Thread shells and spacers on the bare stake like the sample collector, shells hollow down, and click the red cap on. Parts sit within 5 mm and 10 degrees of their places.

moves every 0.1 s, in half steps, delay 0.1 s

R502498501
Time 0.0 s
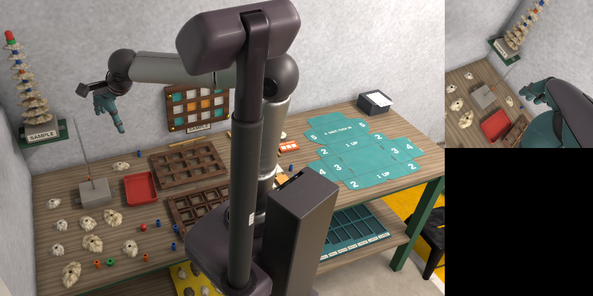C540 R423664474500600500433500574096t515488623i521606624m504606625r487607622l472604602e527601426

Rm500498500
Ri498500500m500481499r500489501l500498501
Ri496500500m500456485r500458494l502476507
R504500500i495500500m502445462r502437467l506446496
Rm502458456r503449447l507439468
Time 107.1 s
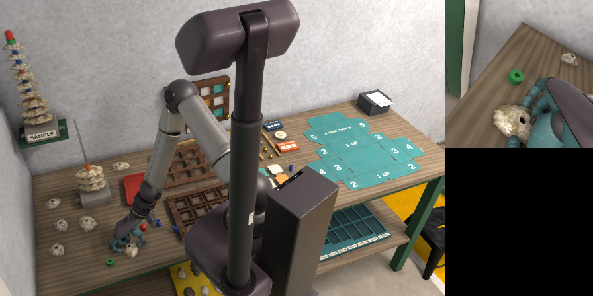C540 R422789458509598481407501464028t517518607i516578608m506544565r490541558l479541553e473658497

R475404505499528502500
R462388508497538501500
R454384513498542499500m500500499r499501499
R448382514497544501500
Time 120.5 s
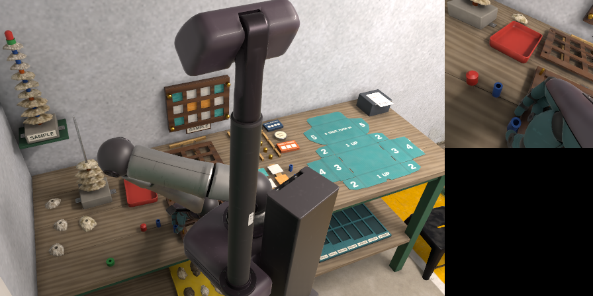C540 R461783478471595488462500593009t516530623i516565624m506543573r490540565l479539559e435670441

Rt499501501i499500501m500500501r500500501l500500501
Rt499494502i499506502
Rt500499500i500501500m500500502l500500501
Rt501509497i502490497m500500497r500501498l500500498
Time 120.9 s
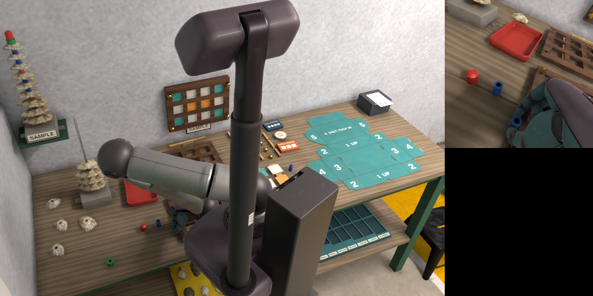C540 R461784478471595488462500593009t515530624i516565625m506543574r490540566l478539559e435670441

Rt501514496i502486496r500500497l501500497
Rt499501501i499500501m500500501r500500501l501500501
Rt500499501
Rt500505499i500496499m500501500r500501500l500501500
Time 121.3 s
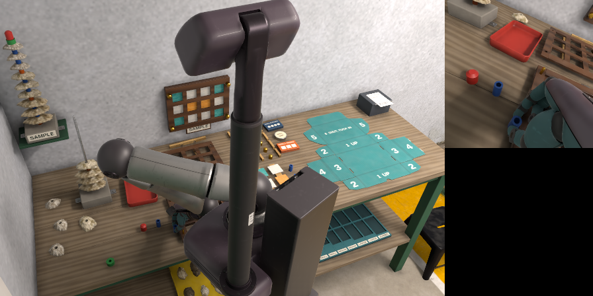C540 R461784478471595488462500593004t515534624i516562625m506543573r490540565l479539559e435670441

Rt502510496i502490496m500500497r500500497l500500497
Rt501510497i502491497r500500497
Rt501512497i502490497m500500497r500500497l501500498
Ri501490497m500500497r500500497l501501498
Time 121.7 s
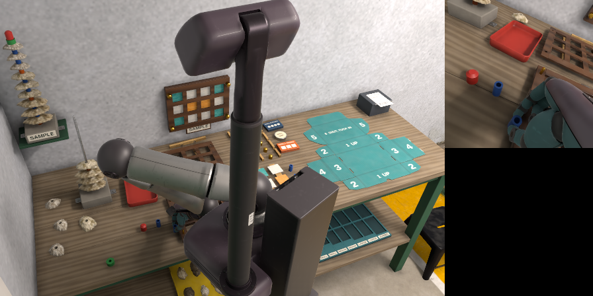C540 R461784478471595488462500593001t516536623i516561624m507543570r490540562l479539556e435670441

Rt501511497m500500497l501501498
Ri501488496m500500497r500500497l500500498
hold
R503496499m500500497r500501497l500500498
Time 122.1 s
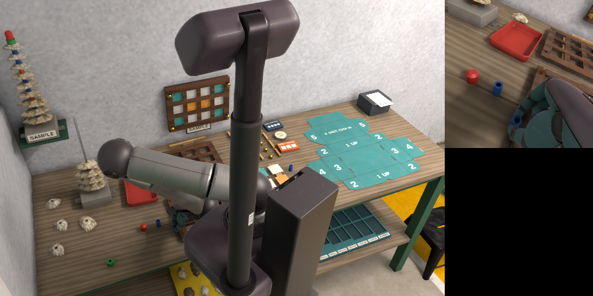C540 R461784478471595488462500593001t515536624i516561624m507544566r490540559l479540554e435670441

R500478500
R496454503
R485422508i502489497m500501498r499501499l500501499
R471398513e552354468
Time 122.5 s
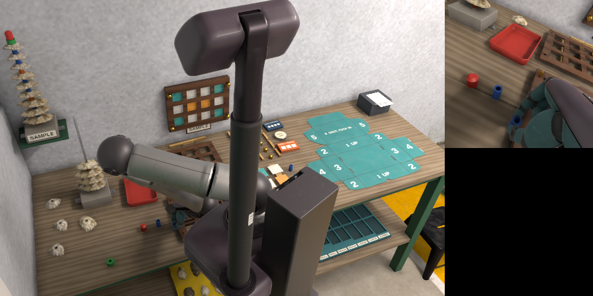C540 R460778478471595488462500593001t515536624i516561624m507544564r490541557l479540552e437663440

R454382522
R440378526m500501500r500501499l500501499
R428378533
R421382537
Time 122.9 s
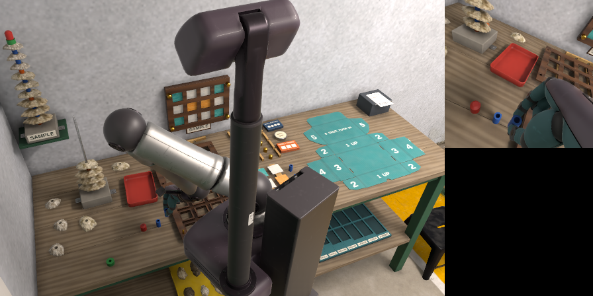C540 R451761482471595488462500593002t515536624i516561625m507545563r490542556l478542551e450636434

R415384540
R412386543
R409388544
R408390546
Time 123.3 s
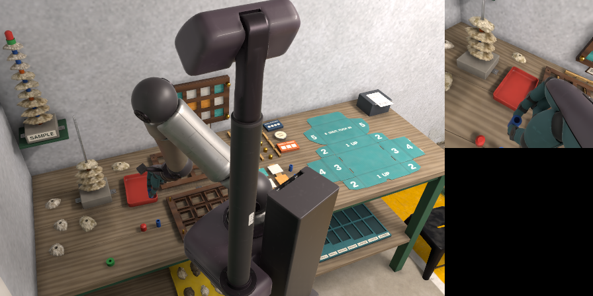C540 R437744488471595488462500593002t515536624i516561625m507545563r490543556l478542551e470617432

R407392548
R406394549
R405394551
R405394551
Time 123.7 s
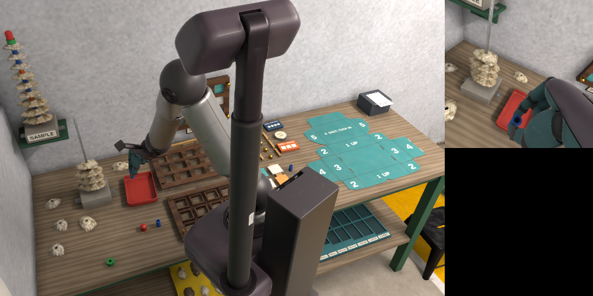C540 R422728495471595488462501593002t515536624i516561625m507545563r490543556l478542551e484609436

R407392552
R407392552
R407394552
R405394551
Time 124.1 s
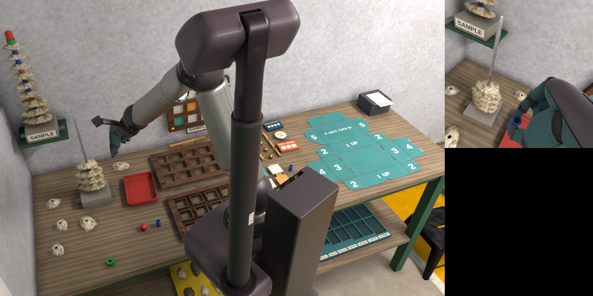C540 R408712504472595488462500593002t515536624i516561625m507545563r490543556l478542551e491607445

R405396551
R405398551
R408402550
R411408549
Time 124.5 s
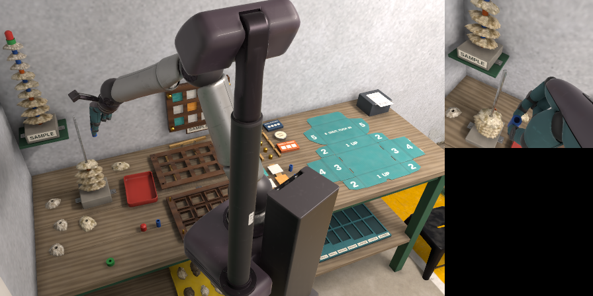C540 R392696512472595488462500593002t515536624i516561625m507545563r490543556l478542551e489609452

R422422544
R437442538
R454468529
R470490521
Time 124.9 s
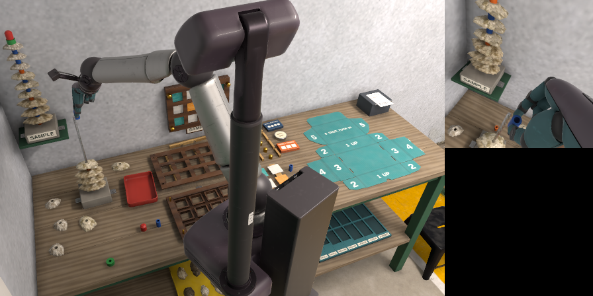C540 R381686518472595488462500593002t515536624i516561625m507545563r490543556l478542551e483613457

R483500512
hold
hold
hold
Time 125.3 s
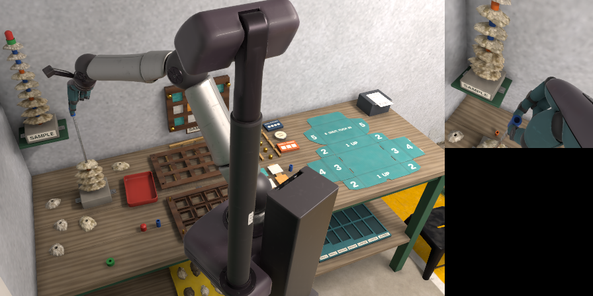C540 R379686520471595488462500593002t515536624i516561625m507545563r490543556l478542551e481615458

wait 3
R504498500
hold
hold
R504500500
R506504501
R506506501
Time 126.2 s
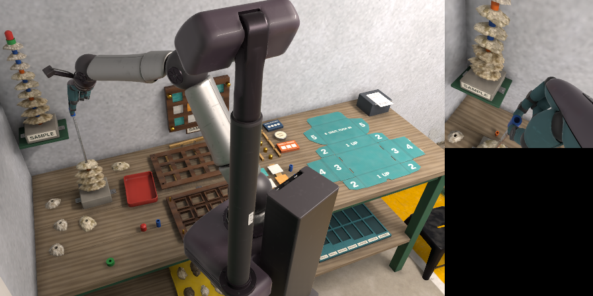C540 R379687520471595488462500593002t515536624i516561625m507545563r490543556l478542551e481615458

R506508501
R504508500
R503510499
R503508499
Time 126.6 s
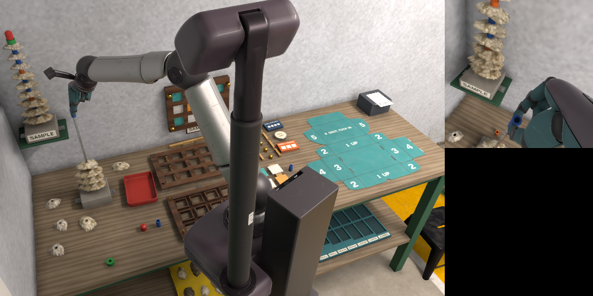C540 R379688520471595488462500593002t515536624i516561625m507545563r490543556l478542551e481615458

hold
hold
Rt502511496
hold
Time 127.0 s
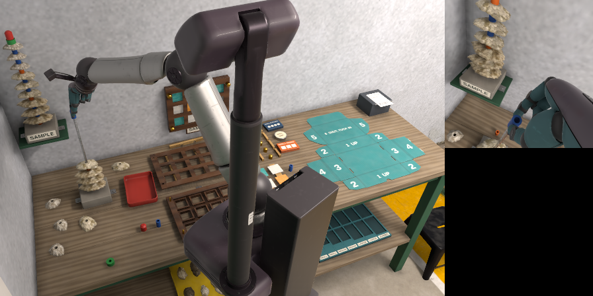C540 R379689520471595488462500593002t516536624i516561625m507545563r490543556l478542551e481615458

hold
R504540500
R504582500
R504620500e463528515
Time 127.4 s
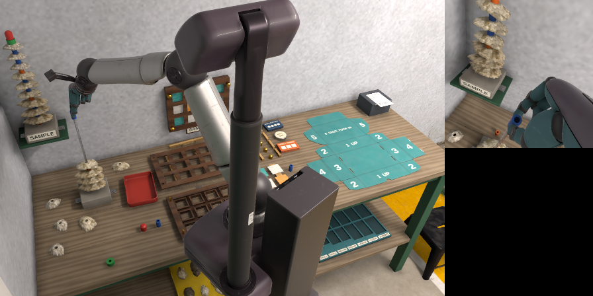C540 R379693520471595488462500593002t516537623i516561625m507545563r490543556l478542551e479616459

R503632499e456534516
R504636500e450540515
R504636500e443544512
R503636499e438550507
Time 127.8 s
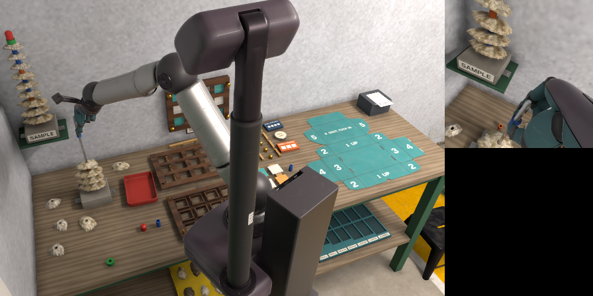C540 R379714520471595488462500593002t516537623i516561625m507545563r490543556l478542551e472622461

R503634499e436556504
R503616499e441554502
R504594500e449546499
R504564500e463534497
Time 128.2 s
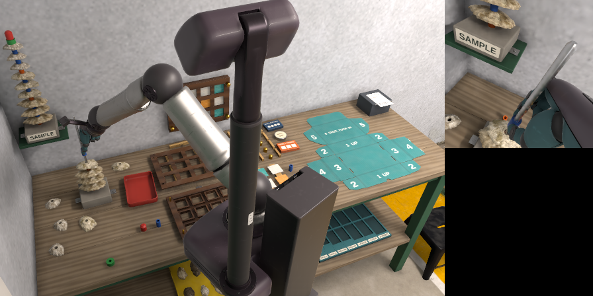C540 R379733520471595488462500593002t516537623i516561625m507545563r490543556l478542551e463629462

R504542500e476524499
Re487514500
hold
hold
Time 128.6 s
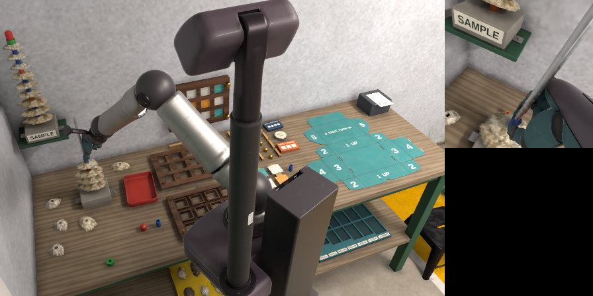C540 R379739520471595488462500593002t516537623i516561625m507545563r490543556l478542551e461632461

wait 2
Rt501508497i501491497
Rt500497501i499504501m500499501
Rt499478504i498525503m500500502r500499502l500499501
Rt498462502i498531502m500500506r500499504l501499504
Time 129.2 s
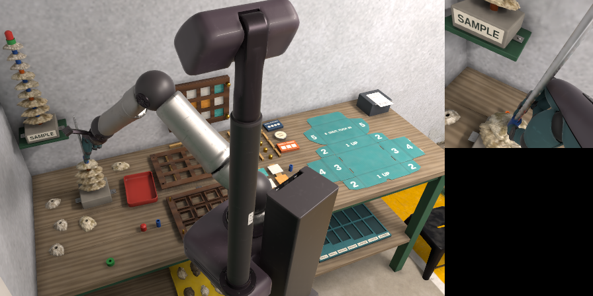C540 R379739520471595488462500593004t516535624i515564625m507545563r490543556l478542551e460632461

Rt499461499i499532498m499499509r500497507l501498506
Rt500474497i501523496m499500506r500499507l501498507
Rt500484497m500499505l500499504
Rt500492498m500500503r500501503l500499502
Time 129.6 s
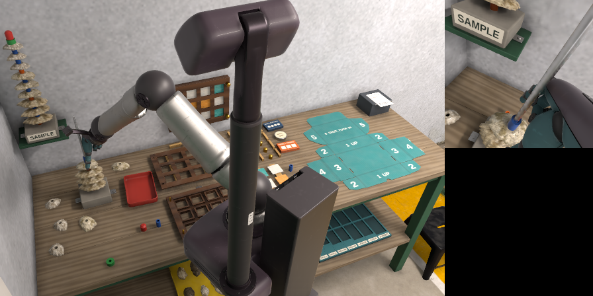C540 R379739520471595488462500593065t515494625i514602625m506544571r490540564l479539558e460632461

Rr500500502l500500501
Rm500500501
R504498500
R519494503500502500500
R540490509500506500500
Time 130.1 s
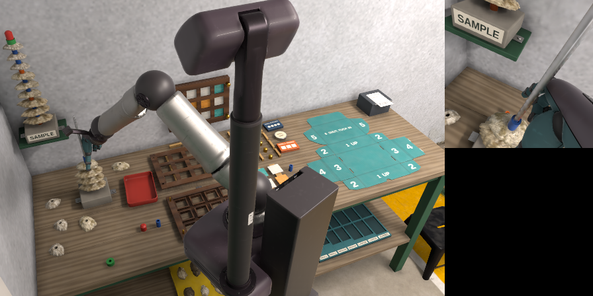C540 R379739520471595488462500593072t515488623i515605624m506544574r490540566l479539559e461632461

R569496505501520498500
R594510495502538496500t500503501i500494502
R593534470500554496500t500511501i500483499
R580558448501562494500t500511501i500485500
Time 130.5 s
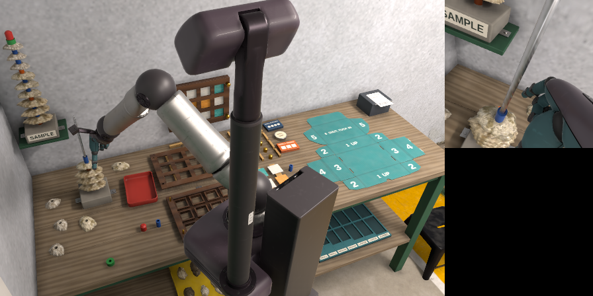C540 R389739520471595491473500596069t515489623i515602625m506544574r490540566l479539559e458630451

R549576428501568494500t500512500i500489495
R521586417503570495500t500509496i500495493e417600340
R492590409503570495500t500511489i500496492e427612359
R473590406503570495500t500505493i500496493e439618385
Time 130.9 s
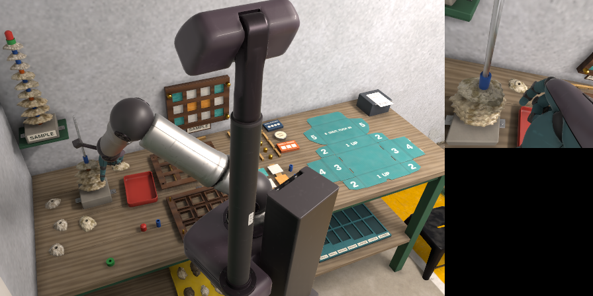C540 R396751510473596501508501600044t515505623i515585619m506544574r490540566l479539559e446642427

R456588409501570494500t500502494i500497494e448622416
R444586410499570493500t500502498i500499500
R437586415498568495500t500506497i500496500m500500499r500500499
R434586422496566494500t500502498i500499500m500499500r499500500
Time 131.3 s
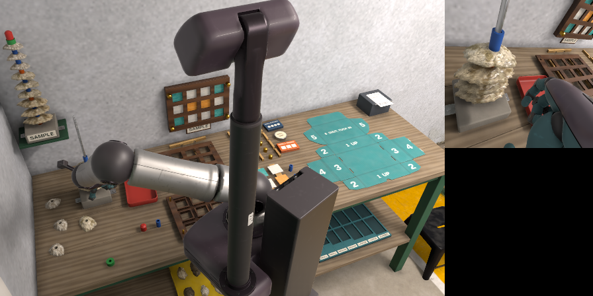C540 R389764497478597511544500590038t515511615i515582614m506544574r490540566l479539559e438661417

R441582435496560496500t500503500i500496498m500500499r500500499
R453576452496550496500t500505500i501494498m500500497r500500497l500500497
R469564469496536498500t500508500i501493498m500500497l501500497
R485550481498522499500t501506499m500500497r500500497
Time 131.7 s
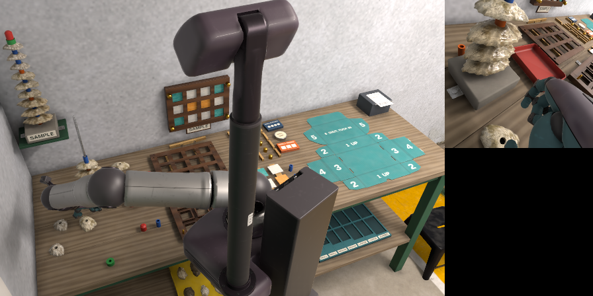C540 R380777488485598515569500572029t515516614i516576612m506544572r490540564l478539558e433679421

R494532490t500495497i499507500m500500503r500500502l500500502
R500518496r500500502l500500502
hold
Ri500502500r500500502l500500502
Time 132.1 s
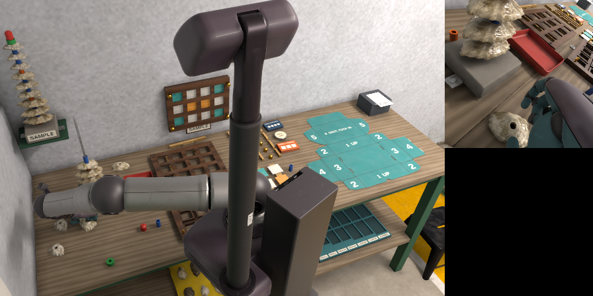C540 R379783486486598516574500567033t515514611i515580612m506544574r490540565l479539558e433684423

Rl500500501
Rr500500501
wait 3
R500496500
hold
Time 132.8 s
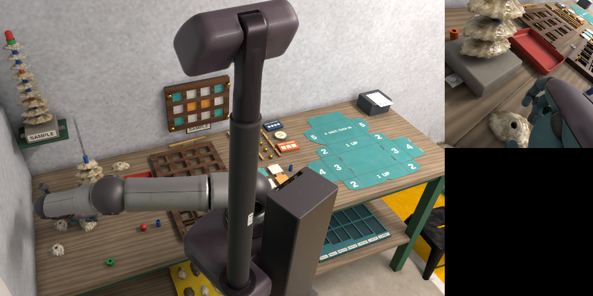C540 R379783486486598516574500567035t515512611i515581612m506544574r490540566l478539559e433684423

hold
hold
R504516502499506502500
R504534502496510503500
R504540502
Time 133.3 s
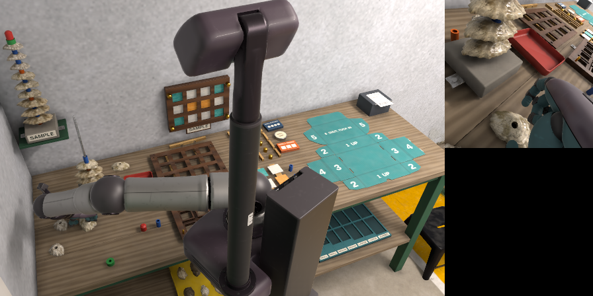C540 R378784486486598516575500566035t515512611i515581612m506544574r490540566l478539559e433686424

R502534501t500501500
R503524499499502502500t500504500i500496500m500500499r500500499
R502516501t501503496i501497495m499500500r499500500
R502512501t500503500i500497500m500500499r500500499
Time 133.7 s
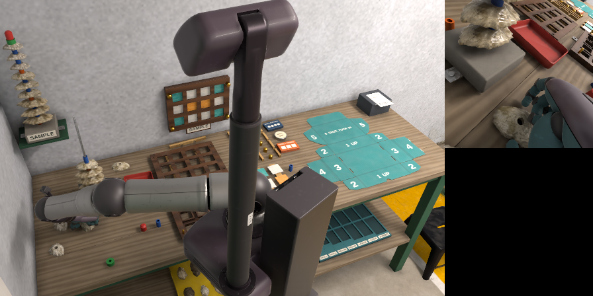C540 R378789486486598515577501564032t515514611i515579612m506544574r490540566l478539559e432690426

R502510501t501502497i501498497m500500501r500500501
R502506501t501504498i501497498
R502506501t501503497
R502504501t499500500i500500501
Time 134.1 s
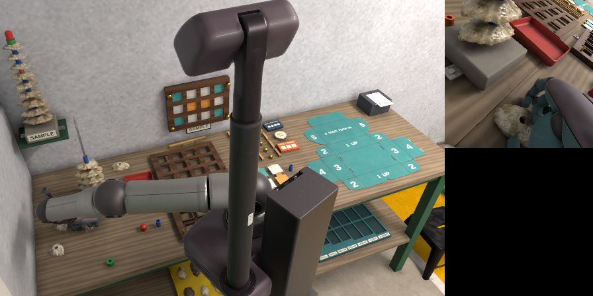C540 R378790487486598515577502564028t516517607i516577608m506544574r490540566l478539559e432691426

Rt499503500i500497500m500500499r500500498l501500499
Ri500496500m500500497r500500497l501500497
Rt500504499i500496498
Rt500505499m500500497r500500497
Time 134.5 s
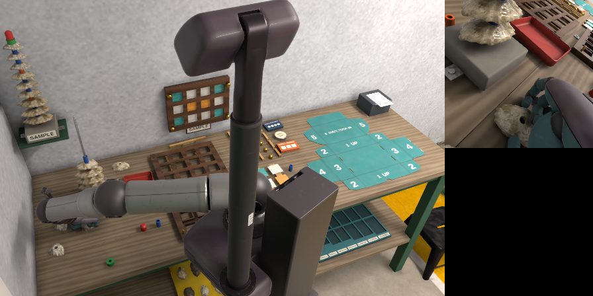C540 R378791487485598515577502564029t516517607i516577608m506544571r490540564l479539557e432692427

Ri501495498m500500498l500501498
Rt500506499m500500498r500501498
Rt500507499i501493499m500500498r500501498l500501498
R504498497
R504482497501500498500t500508499i501492498m500501498r500501498l500500498
R502458496504496497500
R499424497504486497500t500511497i501490497m500500498r500501498l500501499
